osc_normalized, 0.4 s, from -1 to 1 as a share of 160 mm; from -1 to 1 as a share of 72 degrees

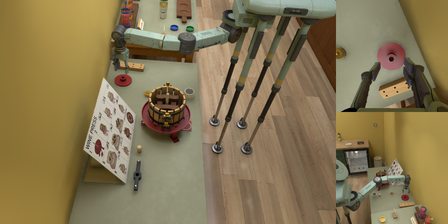R 861 204 93, -1 0 -100, 87 -49 0, 58. Base. Camera 615 1498 1180, -3 -67 -74, -100 -3 6

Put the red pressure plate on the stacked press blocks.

[0.004, -0.003, -0.039, 0.000, 0.000, 0.000, 0.03, 0.000, 0.000, 0.000]
